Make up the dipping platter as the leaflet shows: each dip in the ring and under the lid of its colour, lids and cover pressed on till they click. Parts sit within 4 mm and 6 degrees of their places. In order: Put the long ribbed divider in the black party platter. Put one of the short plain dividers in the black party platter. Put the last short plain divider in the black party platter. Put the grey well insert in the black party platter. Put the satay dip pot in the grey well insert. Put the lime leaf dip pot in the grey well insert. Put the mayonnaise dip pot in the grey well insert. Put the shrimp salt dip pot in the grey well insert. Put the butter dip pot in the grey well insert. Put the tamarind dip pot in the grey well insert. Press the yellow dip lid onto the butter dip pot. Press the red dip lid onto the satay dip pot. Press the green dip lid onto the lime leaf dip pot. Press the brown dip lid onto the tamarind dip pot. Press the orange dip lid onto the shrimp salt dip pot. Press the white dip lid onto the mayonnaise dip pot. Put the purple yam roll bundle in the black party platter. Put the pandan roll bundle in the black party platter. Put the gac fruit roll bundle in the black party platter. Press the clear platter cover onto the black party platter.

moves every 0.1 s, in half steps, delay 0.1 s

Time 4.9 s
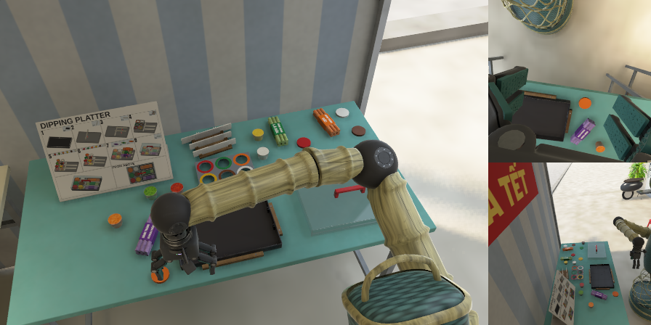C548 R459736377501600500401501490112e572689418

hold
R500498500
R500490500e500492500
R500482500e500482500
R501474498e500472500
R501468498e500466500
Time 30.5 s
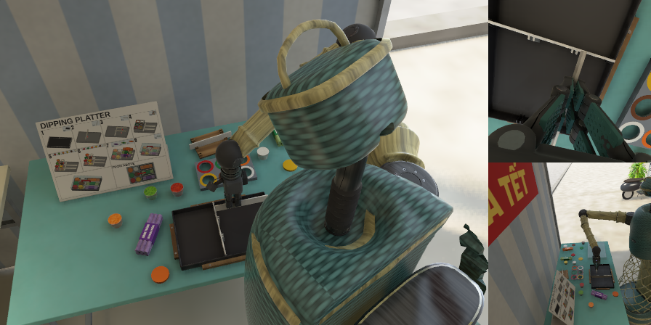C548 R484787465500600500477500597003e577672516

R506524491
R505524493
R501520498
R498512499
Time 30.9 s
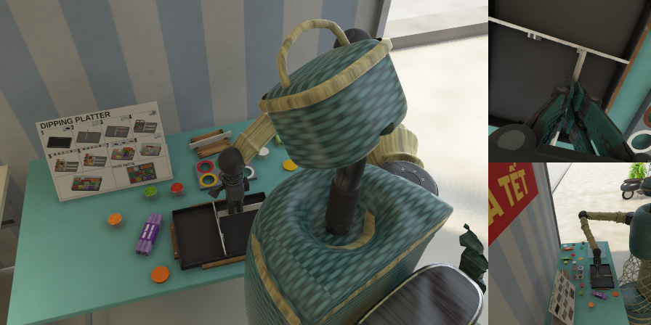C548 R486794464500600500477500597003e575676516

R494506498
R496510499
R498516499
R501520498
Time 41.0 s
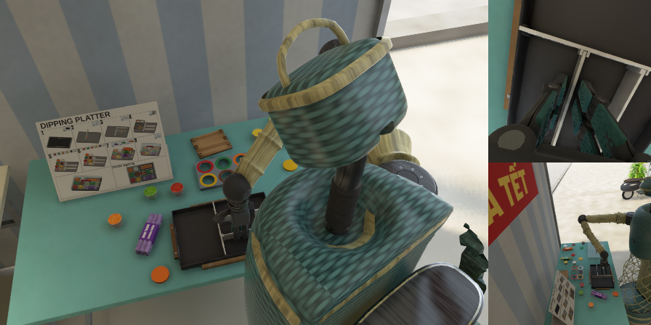C548 R489802446501600500477500597020e565683516

R499438504
R494414526500500504500e541442499
R488404551499500508525e572440498
R483424581497500514500
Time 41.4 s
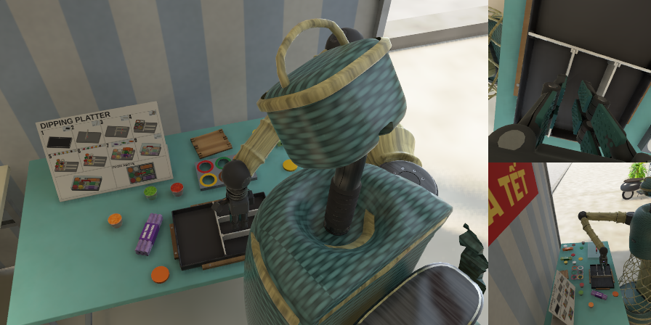C548 R488787450498600500477500597020e570674516

R475450606495500517500
R472474620494500519500
R472488625494500519500
R472494625496500520500e571518494
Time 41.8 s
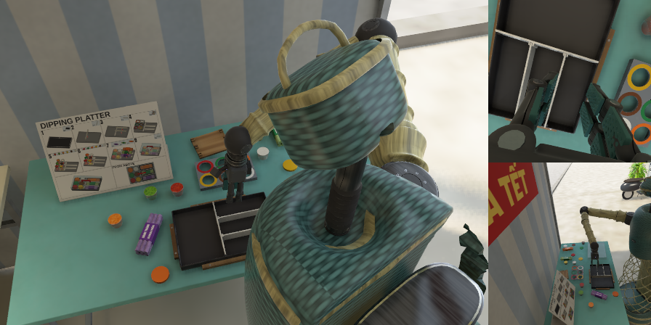C548 R482777476484599495477501597045e593667515

R472498625497502523500
R473506623496502522500
R473514623496500522500
R473530616498500521500
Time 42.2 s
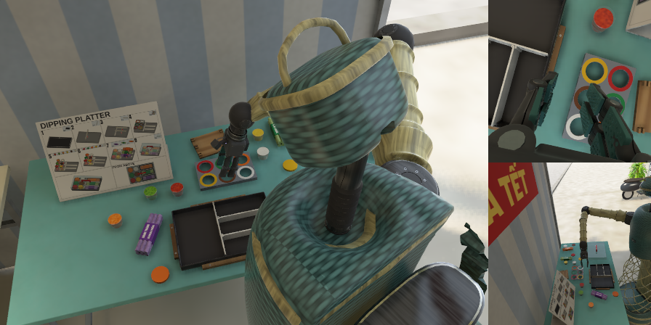C548 R477778500470595492477501597045e602671514

R477548603497500518500e508550501
R484558567499500513500
R493558529502502507500
R498536506
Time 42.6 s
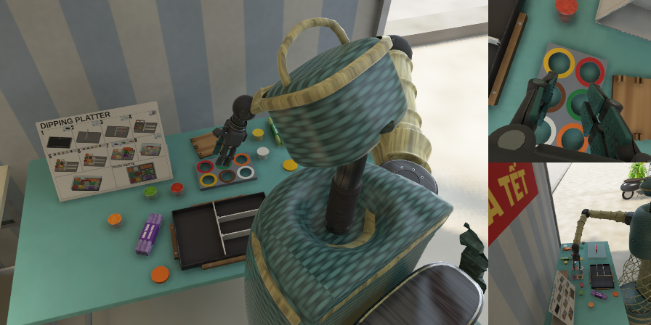C548 R473789519460591490477500597045e602681514

hold
hold
R499500497500500500500
R498500499
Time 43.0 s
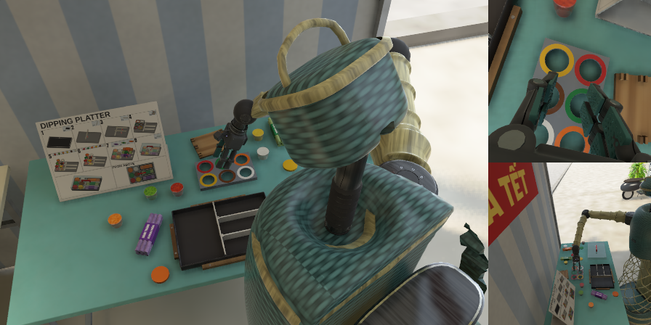C548 R473791518459591491478500597045e602682514

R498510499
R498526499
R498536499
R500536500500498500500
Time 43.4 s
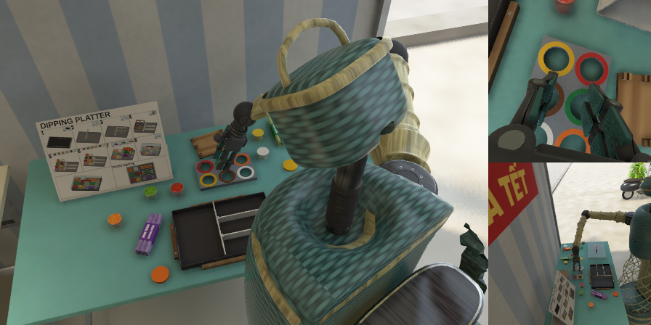C548 R473795519459591491478500597045e601683514

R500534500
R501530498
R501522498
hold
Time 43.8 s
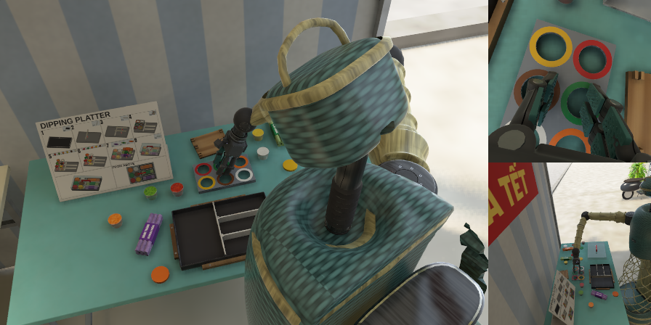C548 R473801518459591490477500597045e599687515

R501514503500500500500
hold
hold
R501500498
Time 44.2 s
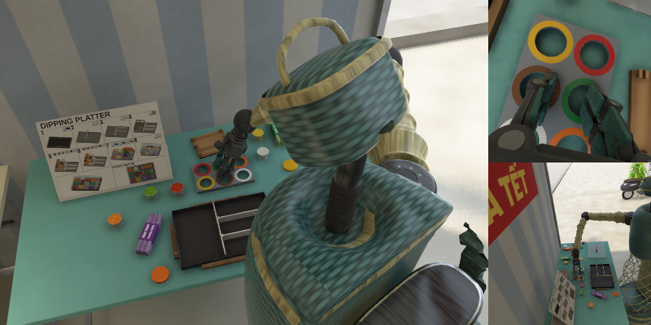C548 R473803519460591490477501597045e598687515

R501488498
R500470500
R497448497
R490430487
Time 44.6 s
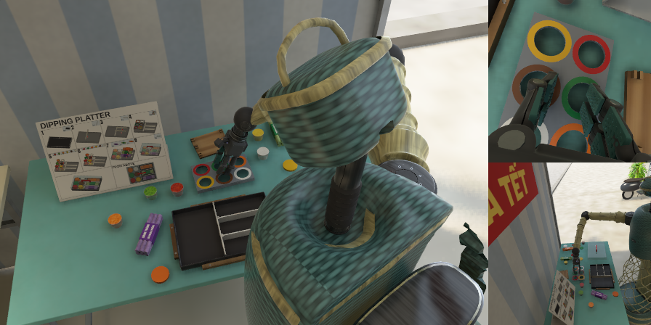C548 R473797518459591490477500597045e600684515

R487444484500498500500
R488486482e495498502
R492512488e491510501
Re496510500
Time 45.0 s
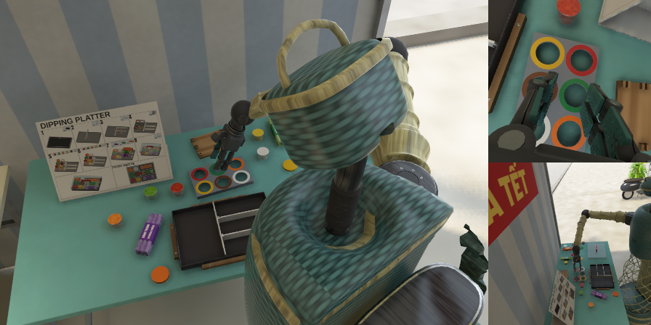C548 R471791515460591490476500597045e600681515

hold
hold
hold
R491512484500490500500
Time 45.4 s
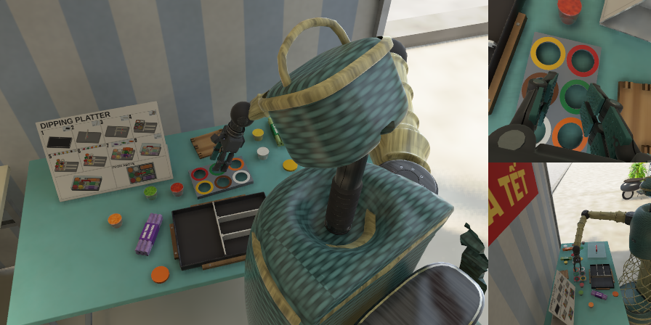C548 R470791515459591490476500597045e600683515

R488522471500484500500
R490532477500488500500
R494536489500494500500
R498538495
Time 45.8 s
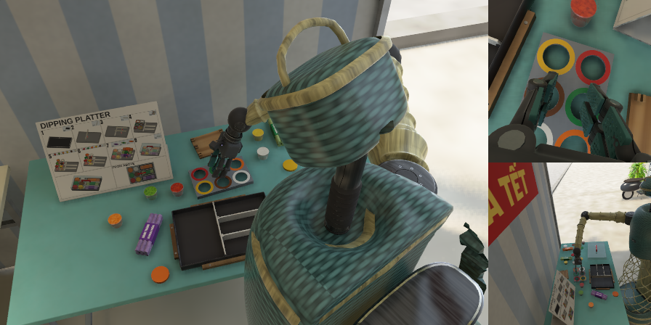C548 R468798511460591486468501595045e596686515

R501534498
R500520500
R500506500502500501500
hold
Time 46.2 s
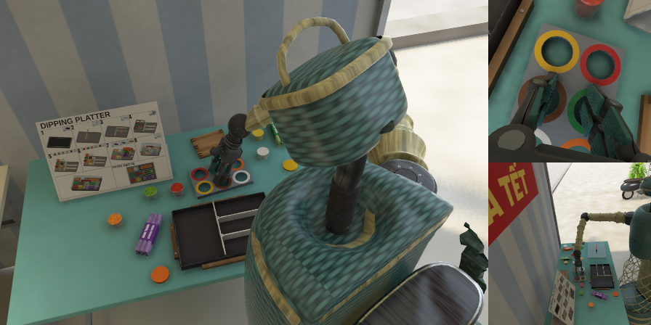C548 R468803511460591486467500594045e594688515

hold
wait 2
R500498500500500500460
R498498499500500500460
R498500499500500500460
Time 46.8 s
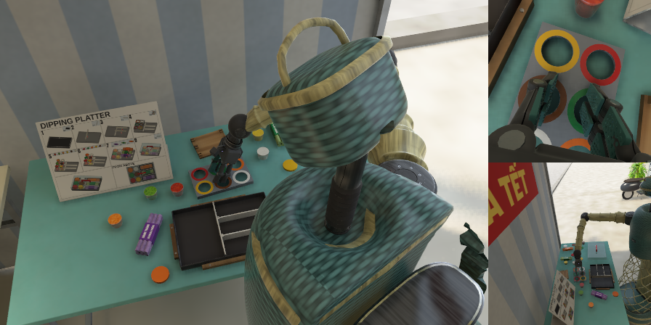C548 R469803511460591486467500594042e595688515

R501500498500500500478
R501500498
hold
R498486499
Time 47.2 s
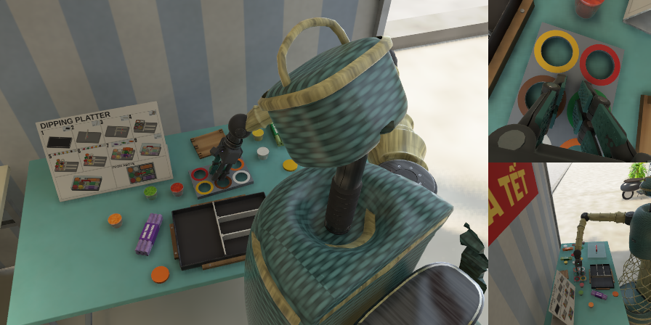C548 R469803511460591486467500594021e595688515

R500458500
R499426491501494498500
R497402471501482498500
R493408441500466500500
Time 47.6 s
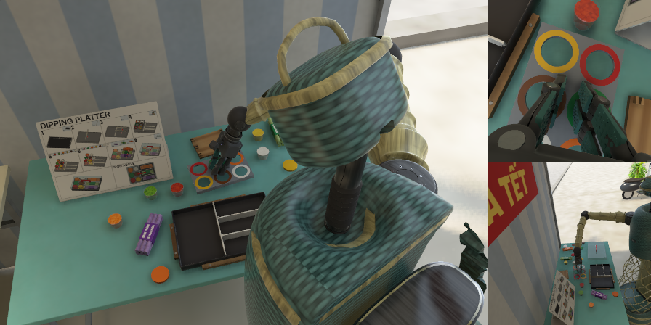C548 R468789508461591485462500593021e598681515

R490426410498448499500e496484500
R491454391498434499500
R490474380498426499500
R489488375498424499500
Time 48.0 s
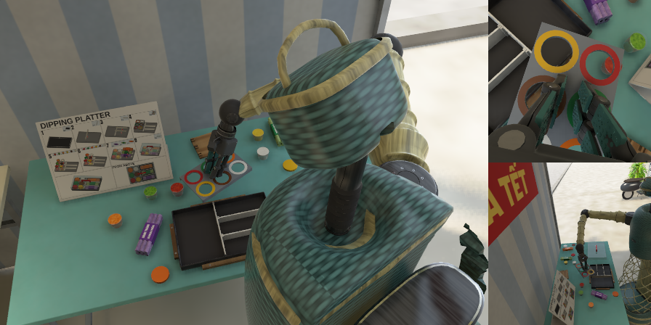C548 R467777487472591469425500567021e593679516

R490498373499424497500
R489502375499426497500
R491508376498424499500
R491522380500426500500
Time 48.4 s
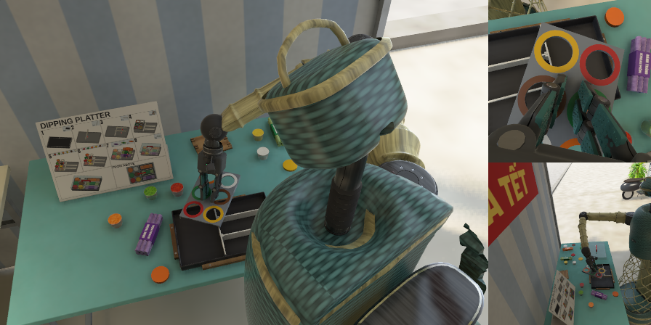C548 R465777460494591459401501516021e575680517

R493538387500432500500
R493548413498448499500
R497554454498472499500
R500542485500490500500
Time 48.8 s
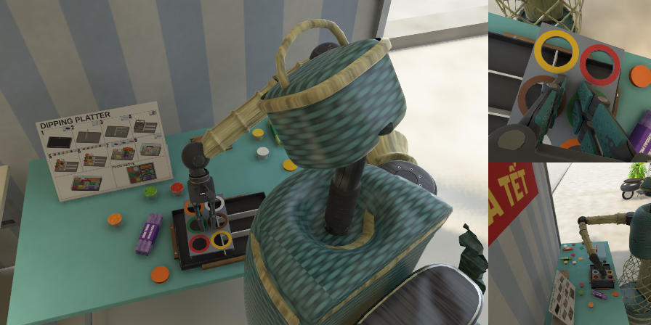C548 R463787442511591459403501477021e556687515

R501518496
hold
hold
R473502509503500497500e478508496
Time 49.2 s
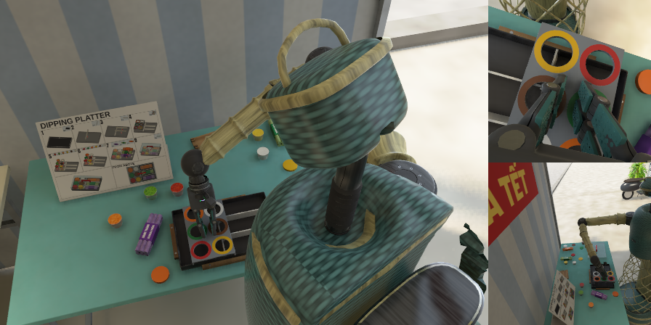C548 R464790441511591459403501476021e555688515

R448508516506500496500e452510490
R449514514506500496500e451506489
R465518508505502498500e461504491
R485520505503502499500
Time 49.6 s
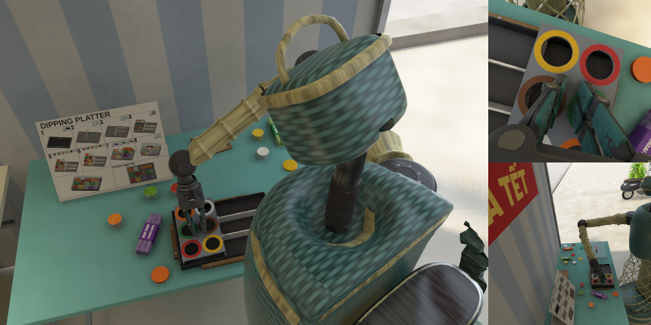C548 R454793444514592462403505477021e546690512

R497516503
R497510497500500500500
R495508491
R496514494499500502500
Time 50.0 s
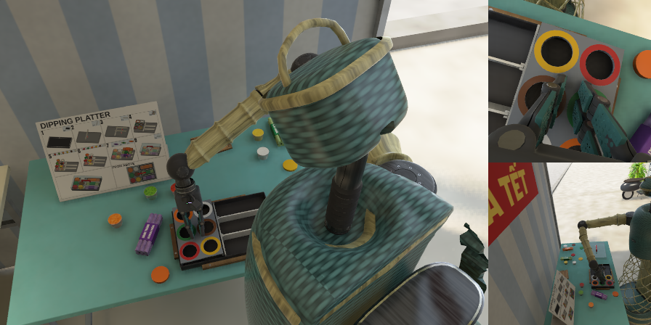C548 R453796444514592463403505477021e544692512

R499522497496500505500
R501526503493500508500
R503526503493500506500
R501518503
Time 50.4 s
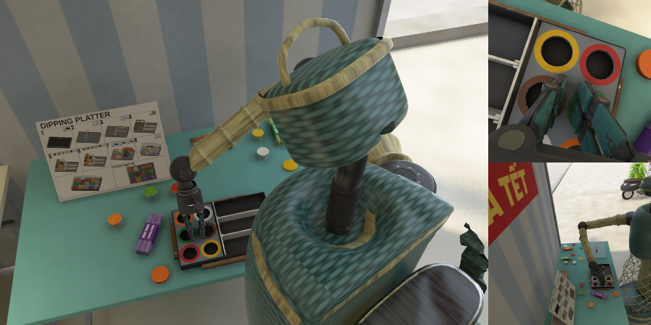C548 R454801445510590459403500477021e547697512

hold
hold
R501502498500500500515
hold
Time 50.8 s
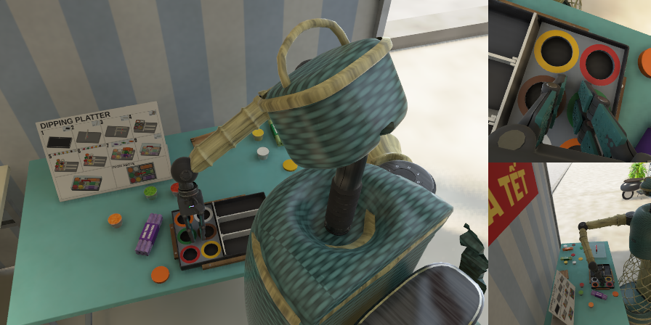C548 R454801445510590459403500477021e547697512

hold
hold
R500494500
R500472500
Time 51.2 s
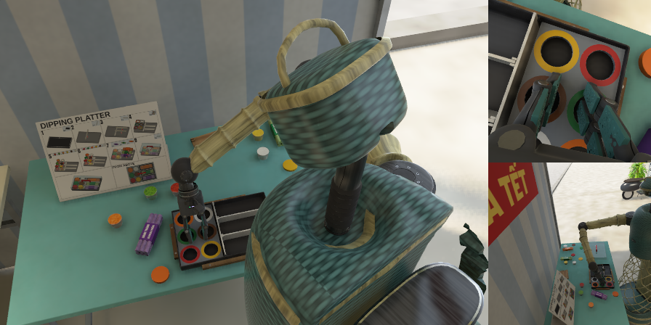C548 R454801444510590459403500477036e547697512

R499444504502502501500
R492418516504516501500
R485408533508532501539
R473428556513550501500
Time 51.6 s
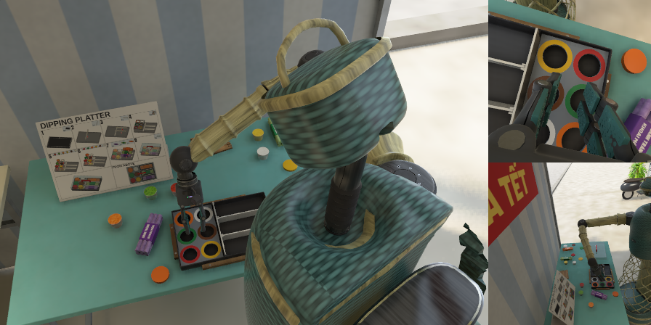C548 R452788447506592460401500485036e550690513

R464456574518566498500
R461480583519574495500
R461490583520574493500
R461496583520574493500e479466494
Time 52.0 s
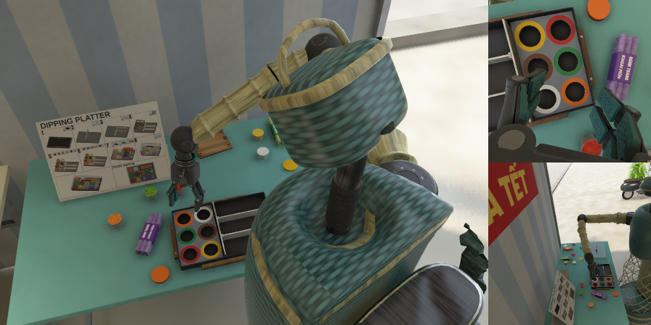C548 R444779466491597477409501541075e553674514

R462500584519574490500
R462506584517576485500
R463512582515574484500
R462528580511572483500
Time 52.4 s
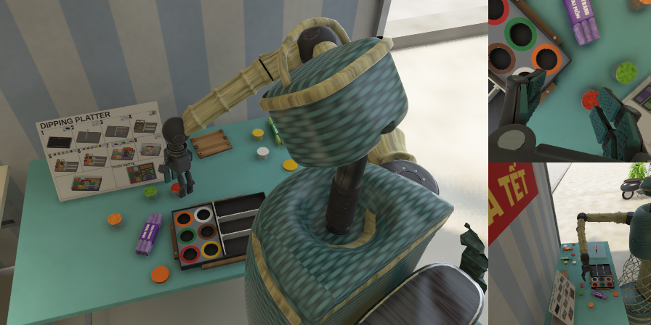C548 R436780484492599494445501584075e545669512

R466542575509568482500
R478552549507544488500
R490552520504520495500
R499534504
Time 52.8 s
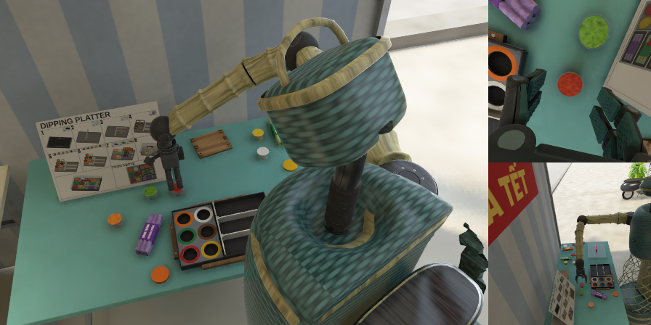C548 R431789495500600499476501597075e536672509

hold
hold
hold
R501516496501500498500
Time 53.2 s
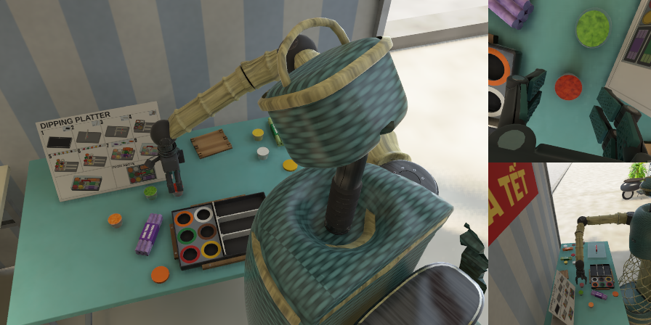C548 R431792495500600500477500597075e534674509

R503530497
R503536499501498498500
R502530501
R501520498
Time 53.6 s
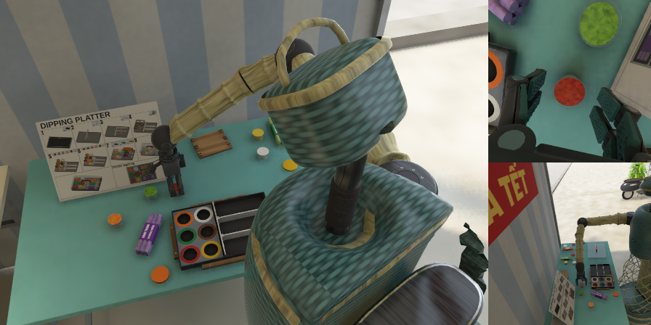C548 R431798495501600501477500597075e532678509

R501510498500500500469
hold
hold
hold
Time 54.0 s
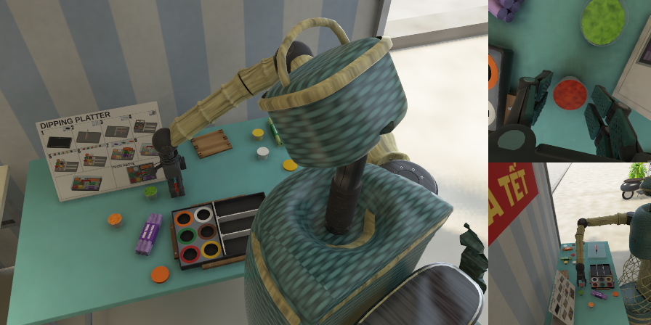C548 R431800495501600501477500597047e532678509

R500498500
R498472499
R500440496500500500497
R506412479
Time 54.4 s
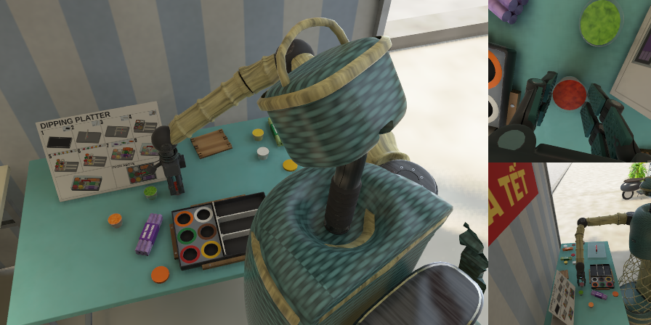C548 R431794495501600501477500597047e533675509

R512400458
R517416429e517448500
R523440404e510458497
R529468389
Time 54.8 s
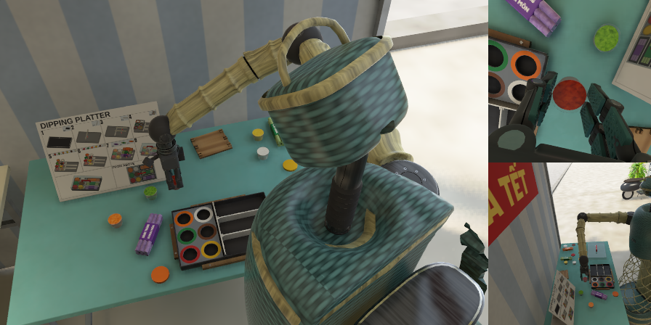C548 R434777483501600501477499597047e537665509

R531484383
R530494381
R530500381
R533508378
